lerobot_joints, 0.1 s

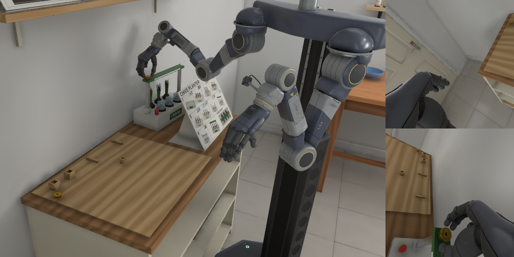R joints 90 56 -14 59 49 -101 -65, 256 -695 280, 0 0 -100, 100 -1 0, 32, tips 15 24 124, 24 70 125, 7 70 125, -10 40 66, -21 39 59. L joints -13 26 1 126 -8 -115 5, 429 145 325, 0 0 -100, -100 0 0, 96, tips 15 12 123, 21 -106 124, 4 -106 125, -13 -107 122, -28 -104 102. Torso joints 776. Base. Camera 1089 778 835, -54 -71 -45, -81 59 5
{"right_j1.pos": 90.1, "right_j2.pos": 55.8, "right_j3.pos": -14.5, "right_j4.pos": 59.0, "right_j5.pos": 49.3, "right_j6.pos": -100.6, "right_j7.pos": -65.2, "right_grip.pos": 33, "right_thumb_x.pos": 14.6, "right_thumb_y.pos": 23.5, "right_thumb_z.pos": 124.3, "right_index_x.pos": 24.0, "right_index_y.pos": 69.9, "right_index_z.pos": 125.4, "right_middle_x.pos": 6.7, "right_middle_y.pos": 70.1, "right_middle_z.pos": 125.2, "right_ring_x.pos": -9.5, "right_ring_y.pos": 40.0, "right_ring_z.pos": 65.8, "right_little_x.pos": -21.3, "right_little_y.pos": 38.8, "right_little_z.pos": 59.3, "left_j1.pos": -12.6, "left_j2.pos": 26.2, "left_j3.pos": 1.3, "left_j4.pos": 125.6, "left_j5.pos": -8.0, "left_j6.pos": -115.1, "left_j7.pos": 5.5, "left_grip.pos": 100, "left_thumb_x.pos": 15.1, "left_thumb_y.pos": 12.0, "left_thumb_z.pos": 123.1, "left_index_x.pos": 21.1, "left_index_y.pos": -105.7, "left_index_z.pos": 124.2, "left_middle_x.pos": 4.0, "left_middle_y.pos": -106.2, "left_middle_z.pos": 125.3, "left_ring_x.pos": -12.5, "left_ring_y.pos": -106.9, "left_ring_z.pos": 121.5, "left_little_x.pos": -28.1, "left_little_y.pos": -104.4, "left_little_z.pos": 102.2, "t1.pos": 776.1, "forward.pos": 0.0, "left.pos": 0.0, "turn_left.pos": 0.0}

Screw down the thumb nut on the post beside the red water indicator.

{"right_j1.pos": 87.8, "right_j2.pos": 65.6, "right_j3.pos": -17.2, "right_j4.pos": 40.3, "right_j5.pos": 54.6, "right_j6.pos": -107.4, "right_j7.pos": -89.4, "right_grip.pos": 33, "right_thumb_x.pos": 14.8, "right_thumb_y.pos": 23.4, "right_thumb_z.pos": 124.4, "right_index_x.pos": 24.1, "right_index_y.pos": 70.1, "right_index_z.pos": 125.5, "right_middle_x.pos": 6.7, "right_middle_y.pos": 70.2, "right_middle_z.pos": 125.1, "right_ring_x.pos": -9.5, "right_ring_y.pos": 40.0, "right_ring_z.pos": 65.6, "right_little_x.pos": -20.9, "right_little_y.pos": 38.9, "right_little_z.pos": 58.7, "left_j1.pos": -12.5, "left_j2.pos": 26.2, "left_j3.pos": 1.3, "left_j4.pos": 125.6, "left_j5.pos": -8.0, "left_j6.pos": -115.1, "left_j7.pos": 5.4, "left_grip.pos": 100, "left_thumb_x.pos": 15.0, "left_thumb_y.pos": 12.0, "left_thumb_z.pos": 123.1, "left_index_x.pos": 21.1, "left_index_y.pos": -105.7, "left_index_z.pos": 124.2, "left_middle_x.pos": 4.0, "left_middle_y.pos": -106.2, "left_middle_z.pos": 125.3, "left_ring_x.pos": -12.6, "left_ring_y.pos": -106.9, "left_ring_z.pos": 121.5, "left_little_x.pos": -28.2, "left_little_y.pos": -104.4, "left_little_z.pos": 102.2, "t1.pos": 776.2, "forward.pos": 0.1, "left.pos": 0.0, "turn_left.pos": 0.0}
